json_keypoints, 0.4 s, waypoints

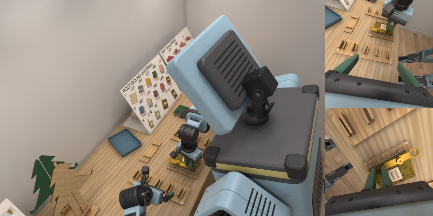R 330 -115 48, -1 0 -100, 97 -25 -1, 15. L 367 106 133, 0 -70 -71, -100 0 1, 110. Base. Camera 3 605 1056, 41 -66 -64, -88 -47 -7
{"right": {"points": [331.3, -115.8, 168.2, 313.5, -110.9, 48.3, 347.2, -119.7, 48.0]}, "left": {"points": [367.0, 189.4, 218.6, 301.5, 105.4, 133.2, 431.5, 105.6, 132.4]}, "base": [0.0, 0.0, 0.000]}

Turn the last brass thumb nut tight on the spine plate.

{"right": {"points": [330.7, -115.3, 168.0, 325.8, -106.1, 48.1, 334.1, -124.3, 48.0]}, "left": {"points": [367.0, 189.5, 218.4, 301.5, 105.5, 133.1, 431.5, 105.7, 132.2]}}
